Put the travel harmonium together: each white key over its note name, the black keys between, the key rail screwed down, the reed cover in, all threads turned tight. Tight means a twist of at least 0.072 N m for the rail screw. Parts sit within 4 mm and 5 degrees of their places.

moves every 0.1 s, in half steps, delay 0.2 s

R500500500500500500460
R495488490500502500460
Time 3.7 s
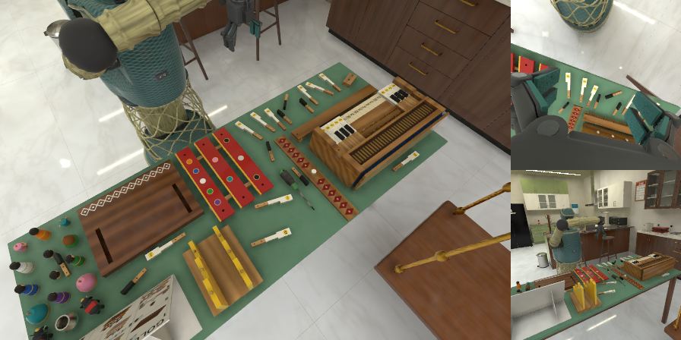C561 R487644471500600500576500565112e402591385

R491470474500506500460
R480476446500512500461
R469504419500522500500
R463526401500528500500
R463534398500528500500
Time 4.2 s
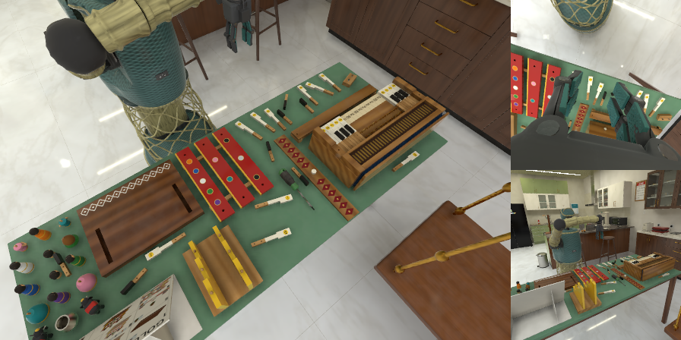C561 R484641463500600500580500560048e397590382

R462536402500528500500
R462538402499528502500
R463536401499528502500
R463534401500528500500
R463536401500528500500
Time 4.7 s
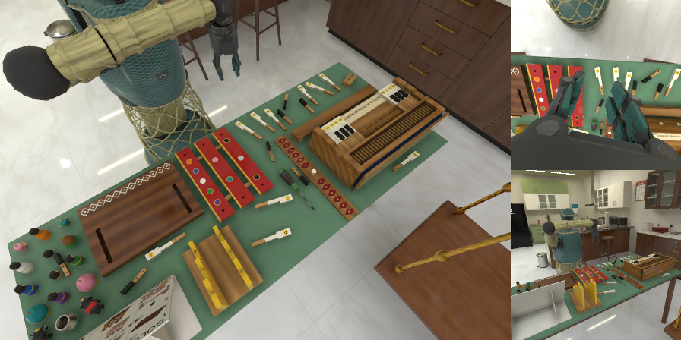C561 R474650435500600500593500536048e377595366

R463536401499528502500
R463536401499528502500
R464536404499528502500
R462536402499528502500
R463536401500530500500
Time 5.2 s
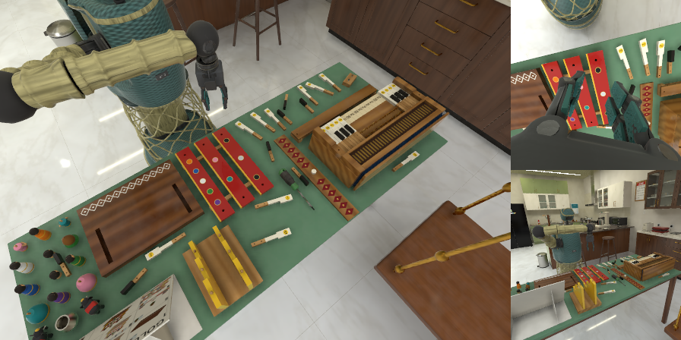C561 R464660407500600500600500510048e357602355

R463536401500530500500
R463536401499528502500
R465536402497528500500e445532482
R465536402497528500500
R463536401500528500500
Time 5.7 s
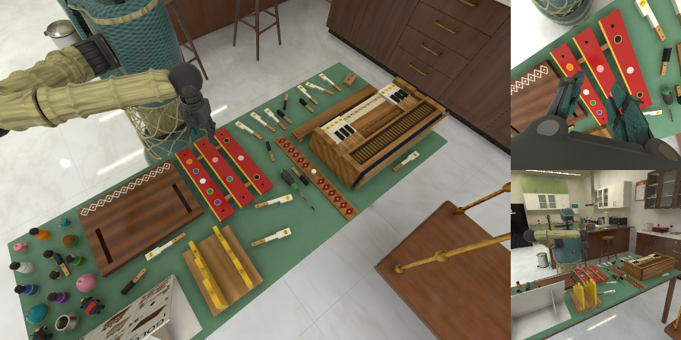C561 R454670379500600500598500482048e339610349

R465536402500528500500
R465536402497528500500
R463536401497528500500
R462536402499528502500
R462536402499528502500e465528494
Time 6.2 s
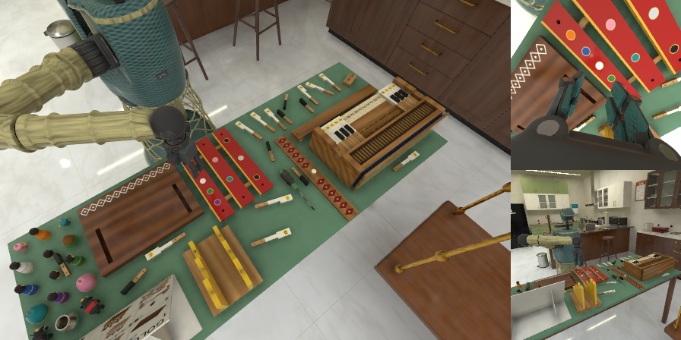C561 R444681352500600500590500456048e325618345

R465536402498528499500e468532494
R465534402498528499500e473528495
R463534401499528502500e481526494
R465536402499528502500e485522496
R467534406497528500500
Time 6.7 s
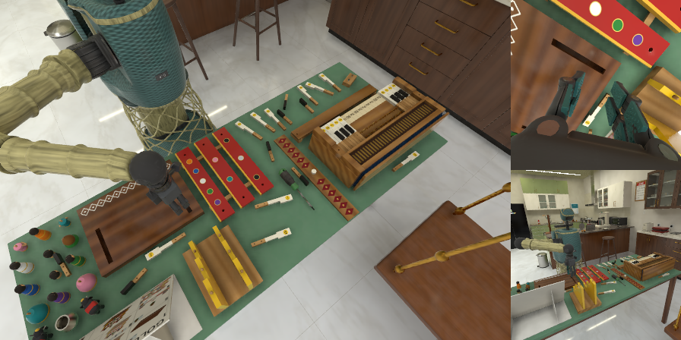C561 R434691324500600501575500434048e315626344

R469530413497526500500
R476526430497518500500
R483518449498510499500
R491508471498504499500
hold
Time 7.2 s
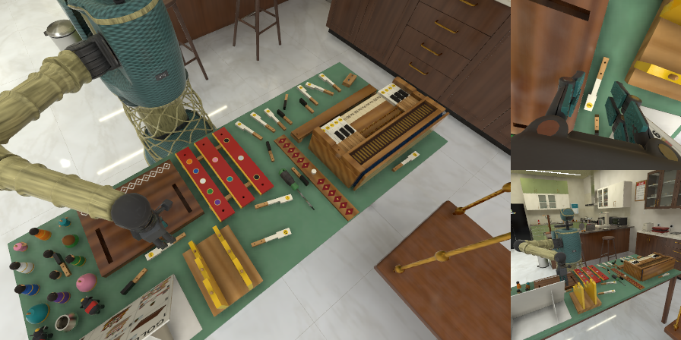C561 R425699301500600501558501419048e313631342

hold
hold
hold
hold
hold
R503498503
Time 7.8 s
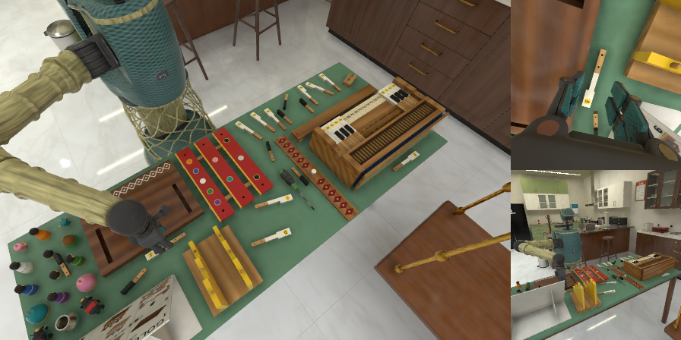C561 R424700298500600500558500418048e312632342

hold
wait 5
E492500
E469499
E436497
E404496
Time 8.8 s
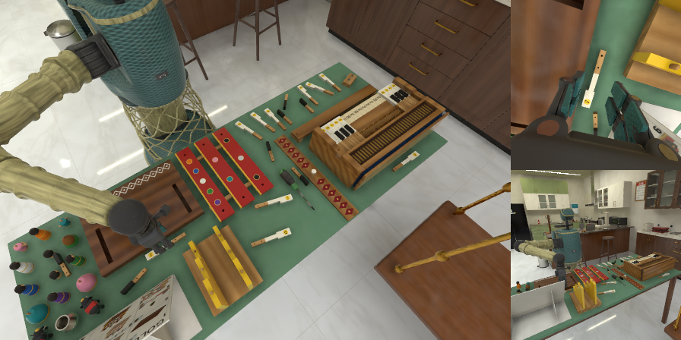C561 R425700299500600500558500418048e312632342

E384495
E381495
E396496
E426497
hold
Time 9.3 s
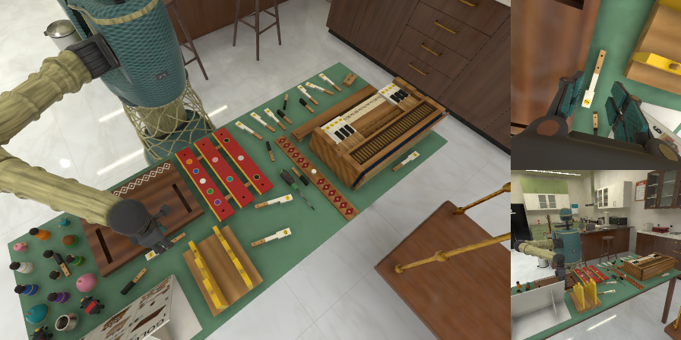C561 R425700299500600500558500418048e312632342

hold
hold
hold
hold
hold
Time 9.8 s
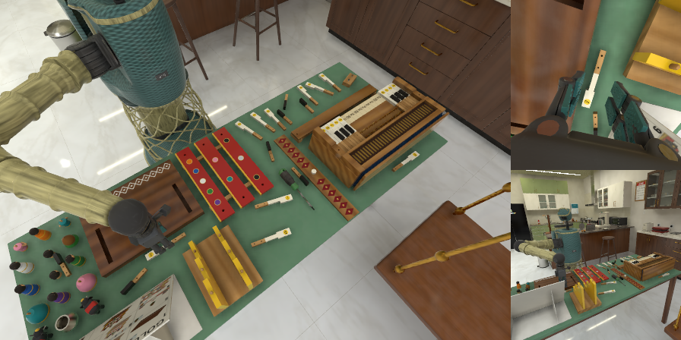C561 R425700299500600500558500418048e312632342

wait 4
R496522502500500500484
R494546502
R494558500
R496556498
R498542500
R498532502
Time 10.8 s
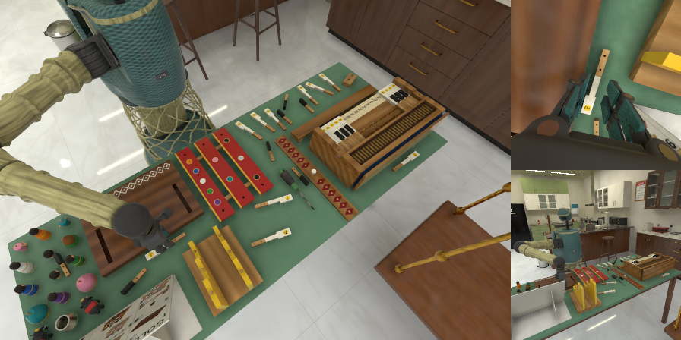C561 R424708299500600500558500418032e312635342

R498530502500500500475
hold
R500530498
hold
hold
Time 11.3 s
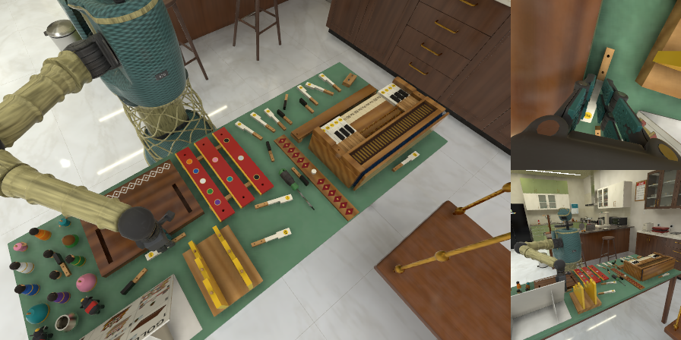C561 R423714299499600500558501418005e313637341

R500506502500500500497
hold
hold
R500500500
hold
hold
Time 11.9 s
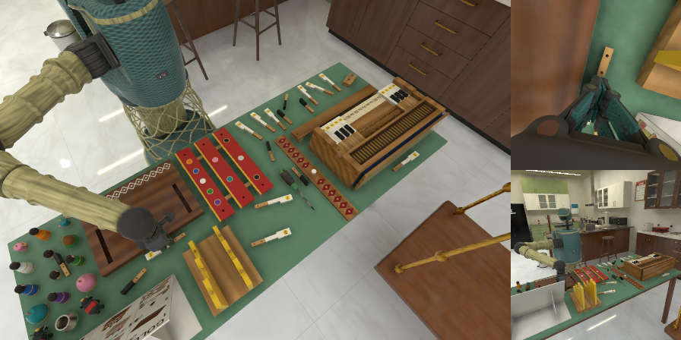C561 R423715299500600500558500418000e312637341

R500500500500500500507
R500500500500500500497
R500500500500500500507
R500500500500500500497
hold
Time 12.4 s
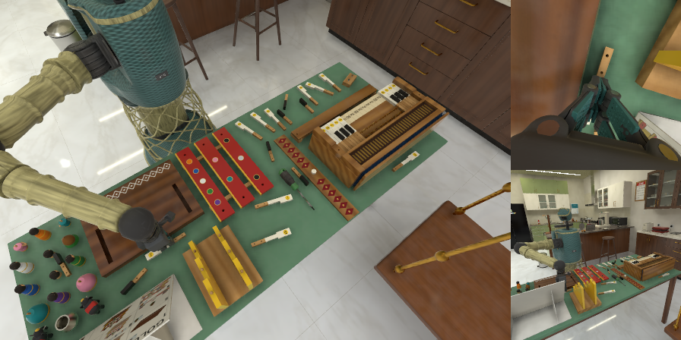C561 R423715299500600500558500418000e312637341

R500500500500500500526
hold
hold
hold
hold
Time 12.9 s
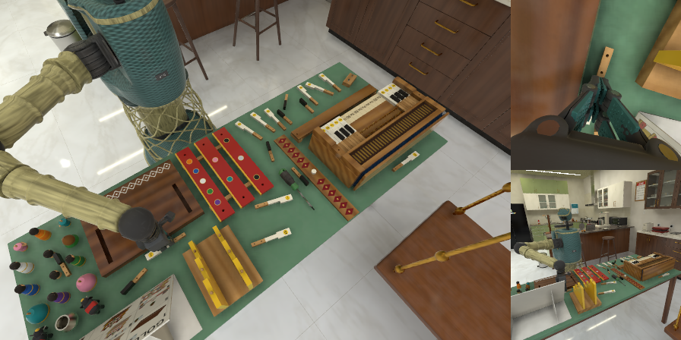C561 R423715299500600500558500418001e312637341

hold
hold
hold
R500480504
R500462504
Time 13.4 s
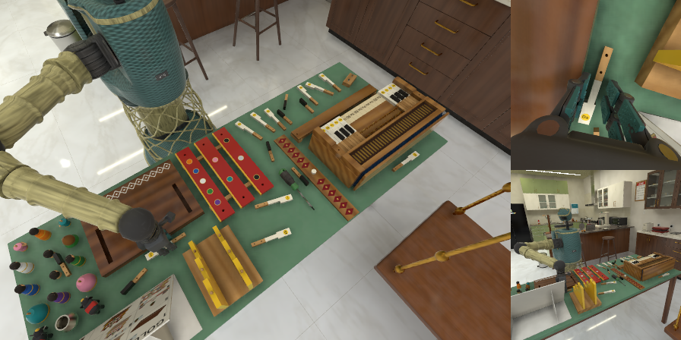C561 R424715298500600500558500418031e312637341

R498444504
R500440502500500500517
R502452500
R502468500
R500482502
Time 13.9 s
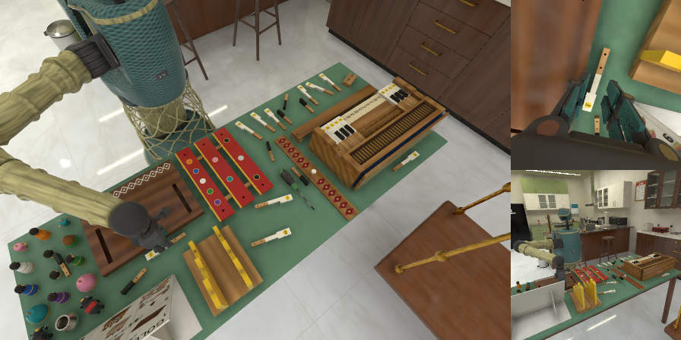C561 R423703299501600500558499418037e311633342

hold
hold
hold
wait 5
R500522500500500502484
R500544500
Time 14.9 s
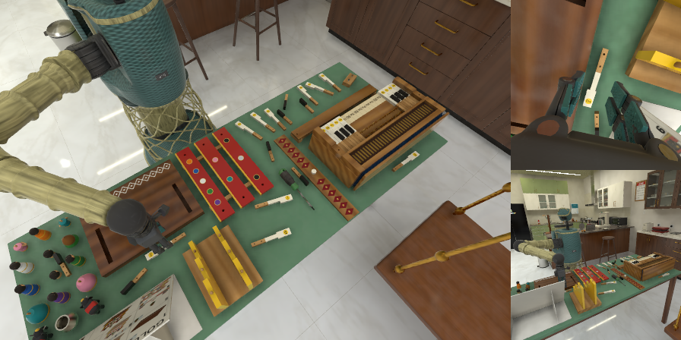C561 R423701299500600500558500418048e311631343

R500556500
R500554500
R500542502
R500532502
R500536502500500498474
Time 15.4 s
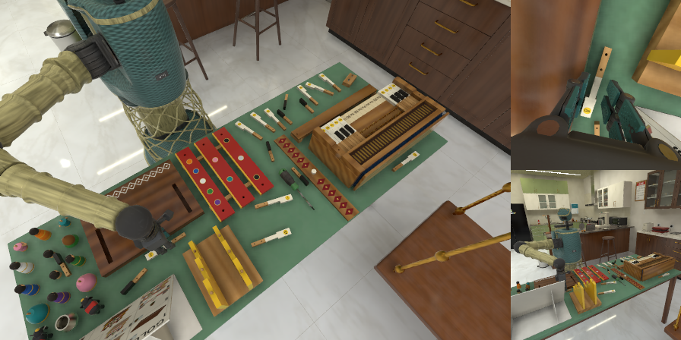C561 R423711298499600500558501418033e313635342

hold
hold
hold
hold
hold
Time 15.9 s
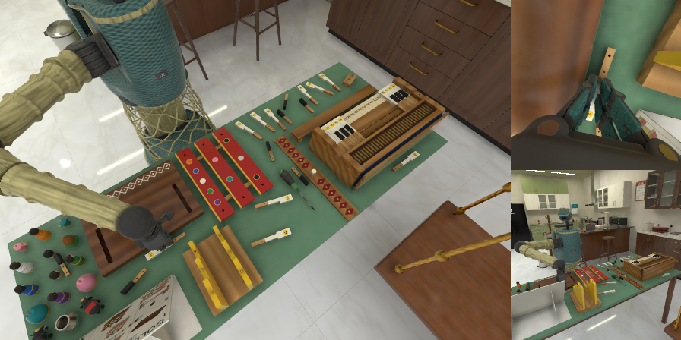C561 R423714299498600501558502418002e313636341

hold
hold
hold
hold
R502500500
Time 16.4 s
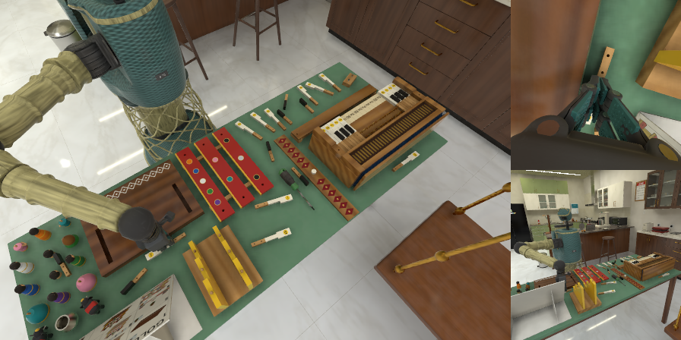C561 R423715299500600500558500418002e312636341

hold
hold
hold
hold
hold
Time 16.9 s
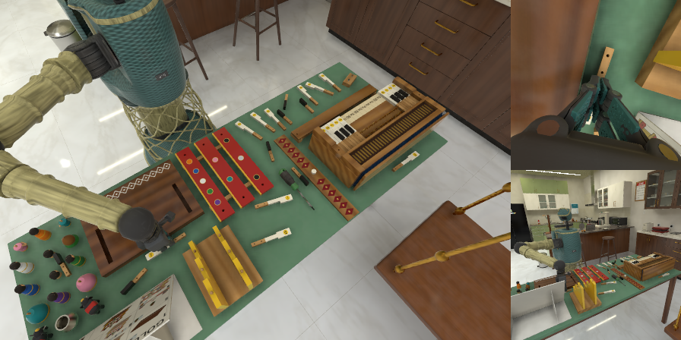C561 R424714299500600500558500418002e312636341

hold
hold
hold
R500500500500500500530
hold
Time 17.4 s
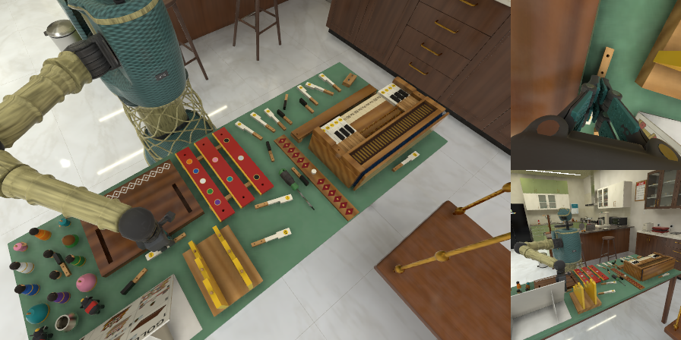C561 R424714299500600500558500418001e312636341

hold
hold
hold
hold
hold
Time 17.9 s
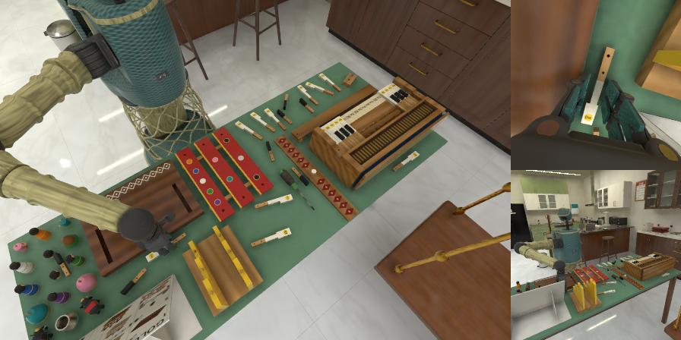C561 R424715298500600500558500418031e313636341

hold
R498480502
R498462502
R498446502
R500444502500500500517
R502452500
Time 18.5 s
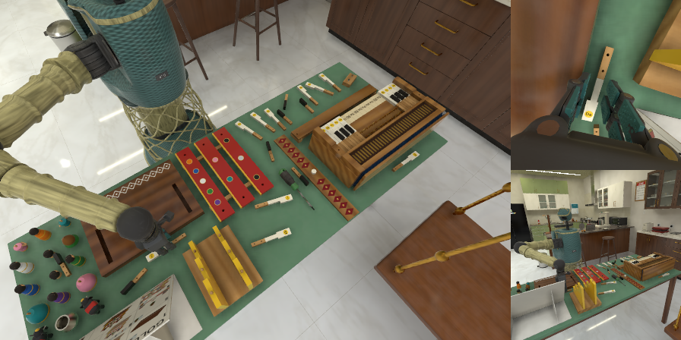C561 R423711298500600500558500418031e312635342

R502468502
R502482502
hold
hold
hold
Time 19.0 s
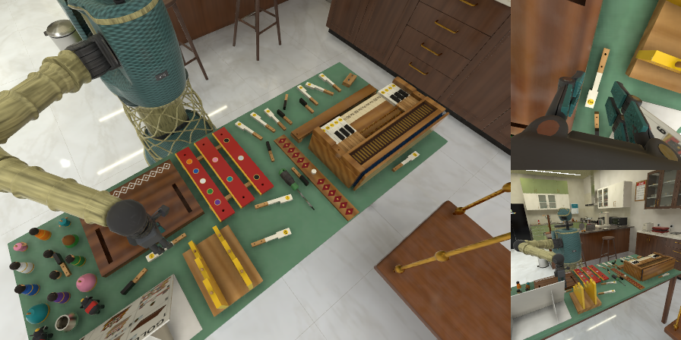C561 R423701299500600500558500418048e311631343

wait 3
R502522500500498502484
R502544498
R504556496500496500500
R502554498
R500542502
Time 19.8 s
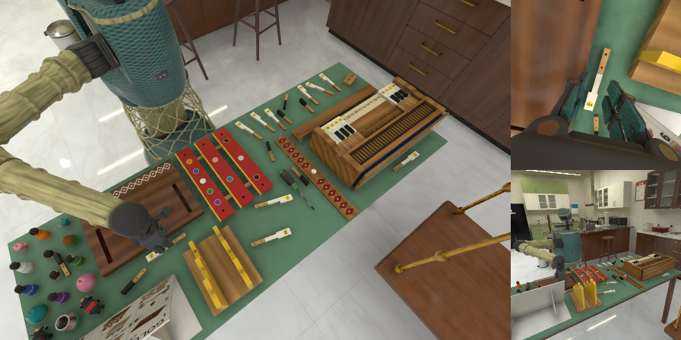C561 R424705298499600500559501419032e313632342

R502528502
R500514502
hold
R500502502500500500475
hold
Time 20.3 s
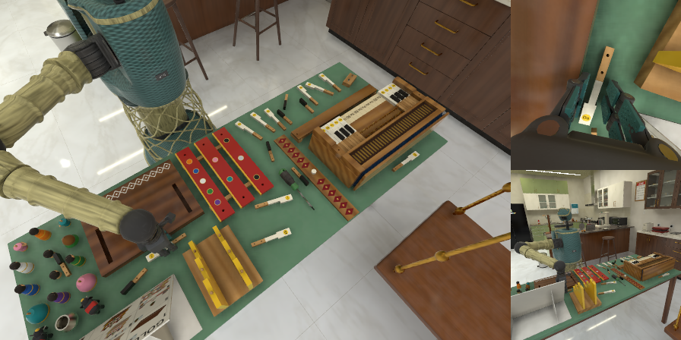C561 R424715298500600500560500420032e314636341

hold
hold
R500498500
hold
hold
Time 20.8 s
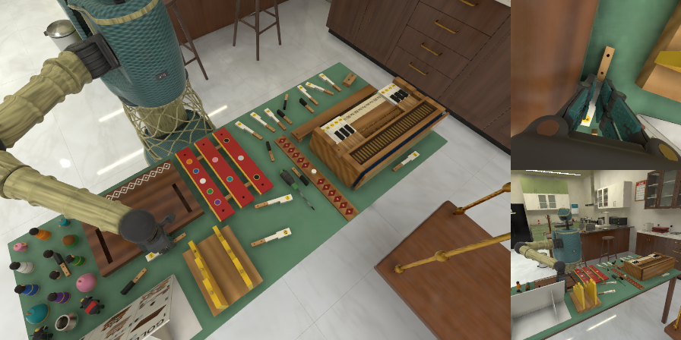C561 R424716298500600501560501420012e314636341

hold
R503472512498506500500
R507444528500518500500
R513434557500538500500
R518442583500558500500e490470508
R518452595500566502500
R519456601502568502500
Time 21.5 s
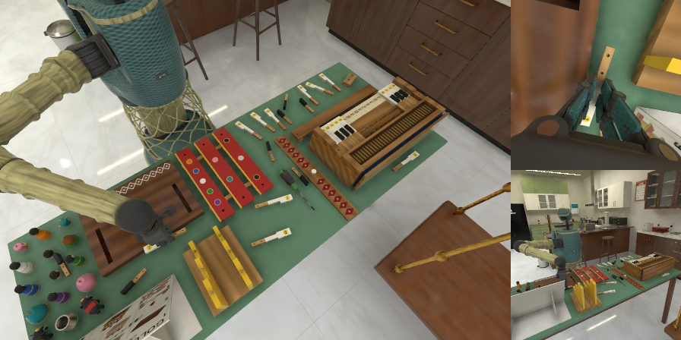C561 R425706304500600500547500412012e312631343

R521456603502568500500
R521456603502568500500
R519456601502568500500
R521458601502568500500
R521458601502568500500
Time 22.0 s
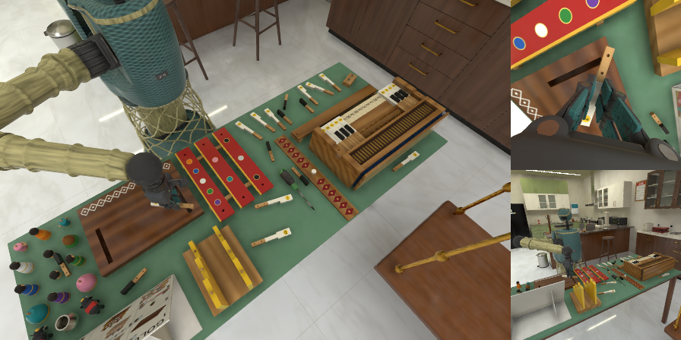C561 R430694331500600499485499401012e311621346

R521456601502568502500e521456515
R521456603502568500500e525454517
R519458601502568500500e527448521
R518460595502564500500e527448523
R518464585502556500500
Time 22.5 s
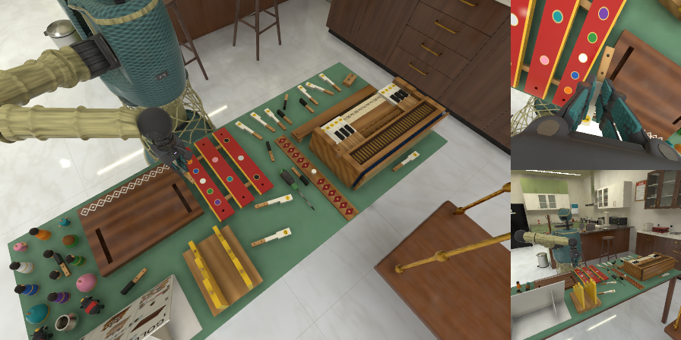C561 R435682359500600499428500430012e316608350

R513472563502538500500
R508480544502520500500
R505490522
hold
hold
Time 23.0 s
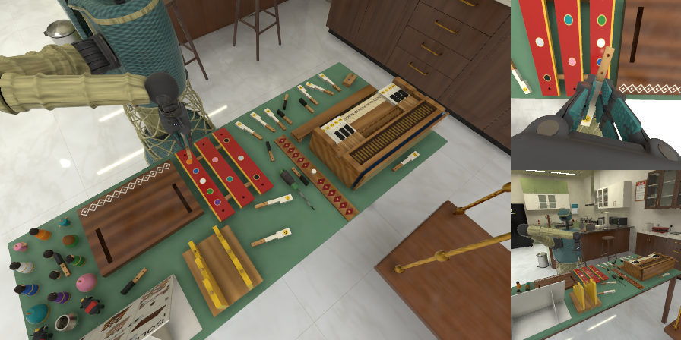C561 R439674379501600500406500467012e322596355

hold
R500500502
B500500505
B500500513
B500500521
